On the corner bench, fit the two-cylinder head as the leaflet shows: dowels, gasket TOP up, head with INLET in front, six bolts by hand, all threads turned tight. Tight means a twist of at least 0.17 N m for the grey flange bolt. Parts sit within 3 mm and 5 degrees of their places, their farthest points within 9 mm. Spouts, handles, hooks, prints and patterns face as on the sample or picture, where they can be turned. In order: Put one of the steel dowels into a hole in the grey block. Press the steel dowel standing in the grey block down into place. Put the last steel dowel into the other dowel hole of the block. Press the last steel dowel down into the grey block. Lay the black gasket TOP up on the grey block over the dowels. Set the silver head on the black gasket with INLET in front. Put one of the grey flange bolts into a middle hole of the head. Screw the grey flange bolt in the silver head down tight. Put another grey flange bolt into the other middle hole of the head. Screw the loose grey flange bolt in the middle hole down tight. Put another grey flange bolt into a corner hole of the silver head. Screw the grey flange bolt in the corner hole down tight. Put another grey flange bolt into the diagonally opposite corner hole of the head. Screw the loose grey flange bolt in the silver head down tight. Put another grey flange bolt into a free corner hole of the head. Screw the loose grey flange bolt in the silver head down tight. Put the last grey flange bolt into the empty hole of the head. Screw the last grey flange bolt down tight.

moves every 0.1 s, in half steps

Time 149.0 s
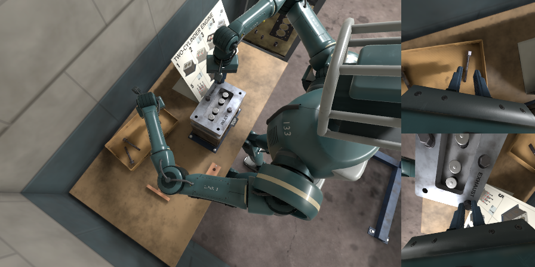C572 R517671361500600500400500499017e574619410 L441709341485596524587501550026e478655259

R499500498499618498500e502482496
R499500498499618498500
R499500498499616498500
R499500498499616498500
R499500498499618498500e502478493
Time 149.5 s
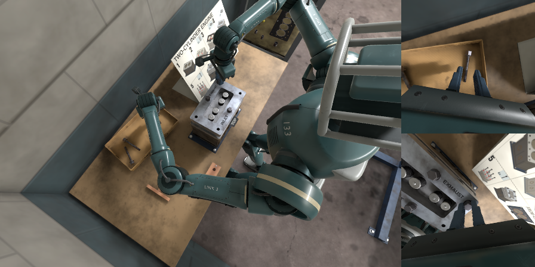C572 R517671361500600500465500594017e575615409 L441709341485596524587501550026e478655259

R499500498499618498500
R499500498499618498500
R499500498499618498500
R499500498499616498500
R499500498499616498500e501478492 L500500500
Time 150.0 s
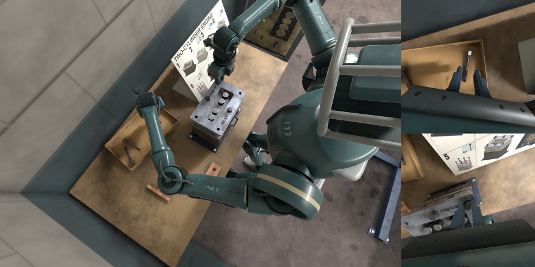C572 R517671361500600500569500572017e575610408 L441709341485596524587501550026e478655259

R499500498499618498500
R499500498500618500500
R500500500500616500500
R500500500499608498500e504476489
R500500500500568500500
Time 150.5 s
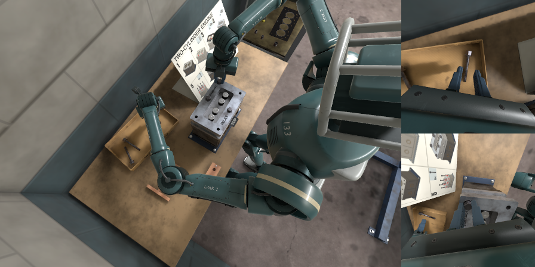C572 R517671361500600500596500471017e576603405 L441709341485596524587501550026e478655259

R500500500500524500500
hold
hold
R500500500500484500510
R500500500500464500500
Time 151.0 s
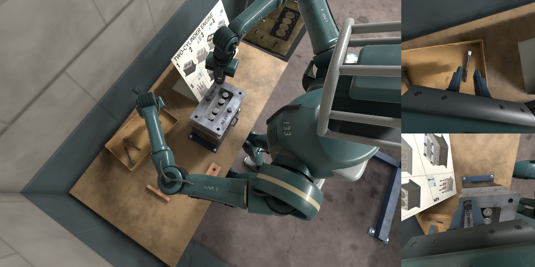C572 R517671361500600500594500466021e576603405 L441709341485596524587501550026e478655259

R500500500500430500500
R500500500500398500500
R500500500500386500500
R500500500500382500500
R500500500498382501500e498518507
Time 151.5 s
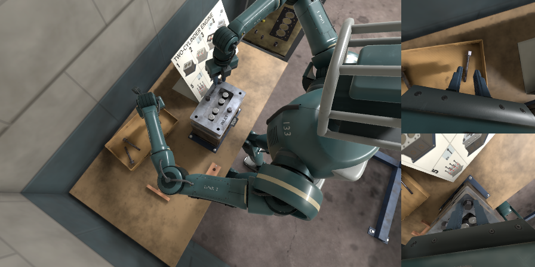C572 R517671361500600500585500553026e575609407 L441709341485596524587501550026e478655259

R500500500498382501500
R500500500501384502500
R500502500501384502500
R500500500500382500500e498514504
R501500502500382500500
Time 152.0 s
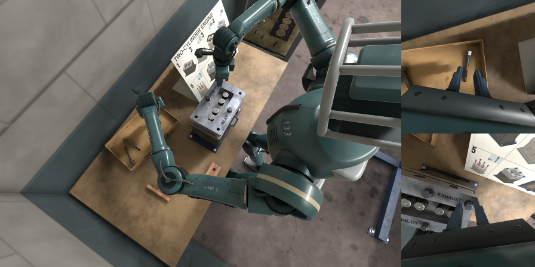C572 R517671361500600500489500599026e575614409 L441709341485596524587501550026e478655259

R500500500498384501500
R500500500498384501500
R500500500500384500500e497512502
R500500500500382500500
R499500498501382502500
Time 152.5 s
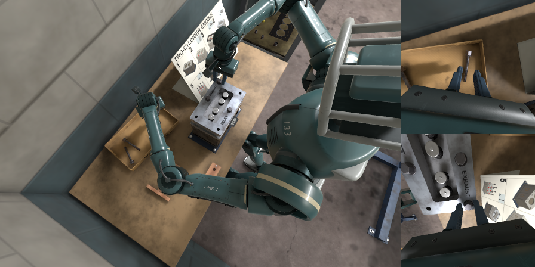C572 R517671361500600500406500534026e574618410 L441708341485596524587501550026e478654259

R500502500500382500500
R500500500500384500500e498510501
R500500500498384501500
R500498500498382501500
R500500500500382500500
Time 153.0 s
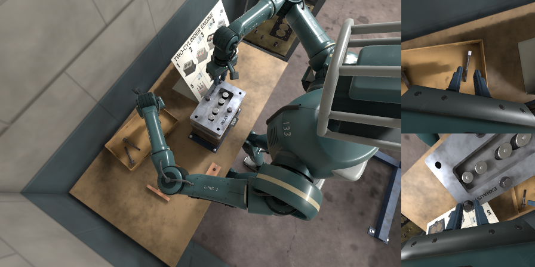C572 R517671361500600500429500430026e573623411 L441709341485596524587501550026e478655259

R500500500501382502500e498508501
R500500500501384502500
R500500500500384500500
R500502500500390500500
R500500500500432500500
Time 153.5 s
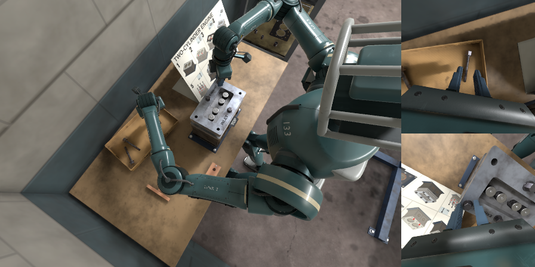C572 R517671361500600500530500405026e572626411 L441709341485596524587501550026e478655259

R500500500500476500500
hold
hold
R500500500500518500473 L500514500500496500500
R500500500500538500500e502488499 L499528498502492499500
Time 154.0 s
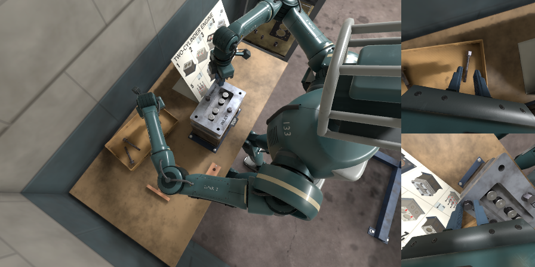C572 R517671361500600500535500406025e572626411 L441710341485596524586501551026e478655259

R500500500500570500500 L499534498502492499500
R502500499500600500500 L499532498500494500500
R502500499499614498500 L500532500500496500500
R502500499499618498500 L502532499
R502500499499618498500e503482498 L502530499
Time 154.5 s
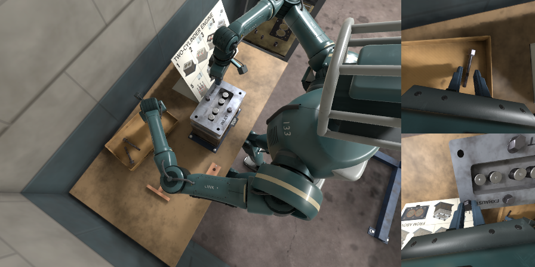C572 R517671361500600500457500410017e573624411 L440718341484596524584500555026e479659259

R502500499499618498500 L500524500
R500500497499616498500 L500516500
R500500497499616498500
R500500497499618498500
R500500497499618498500e502482496
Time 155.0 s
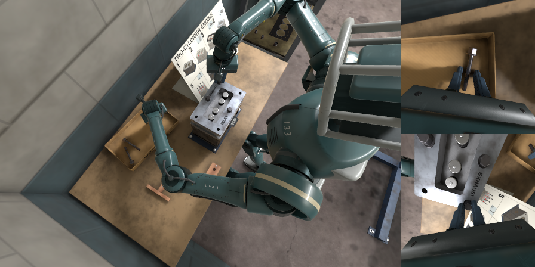C572 R517672361500600500400500499017e574620410 L441723341484596524584500555026e480661260

R500500497499616498500
R500500497499618498500
R499500498499618498500
R499500498499616498500e501480494
R499500498499618498500
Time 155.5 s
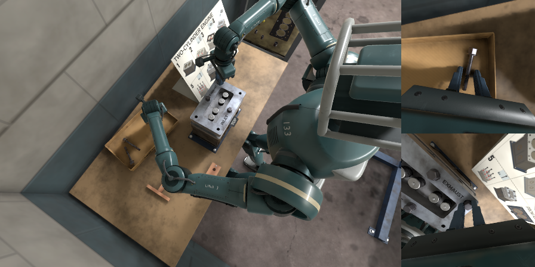C572 R517672361500600501465499594017e575615409 L441722341484596524584500555026e480661260

R499500498499618498500
R499500498499618498500
R499500498497618500500e502480493
R499500498497616500500
R499500498497616500500
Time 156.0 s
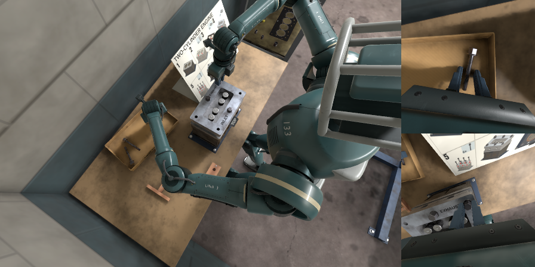C572 R517672361500600501570499572017e575609408 L440722341484596524584500555026e480661260

R499500498499618498500
R500500500500618500500e504476489
R500500500500616500500
R500500500500610500500
R500500500500568500500
